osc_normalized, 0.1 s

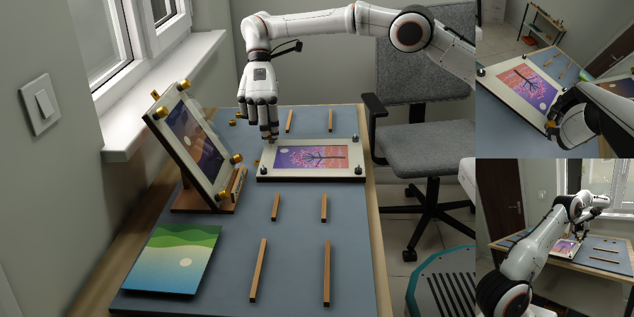R 711 -111 69, 0 -2 -100, 2 100 -2, 14, tips 20 48 177, 34 84 178, 9 82 178, -14 57 88, -30 56 80. Base. Camera 647 1109 632, 12 -88 -47, -99 -8 -10

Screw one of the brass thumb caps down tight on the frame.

[0.000, 0.000, 0.000, -0.005, -0.005, -0.222, 1.00, 0.003, 0.006, -0.007, -0.001, -0.005, -0.007, 0.000, 0.000, 0.000, 0.000, 0.006, -0.012, 0.000, 0.000, 0.000, 0.000, 0.000, 0.000]
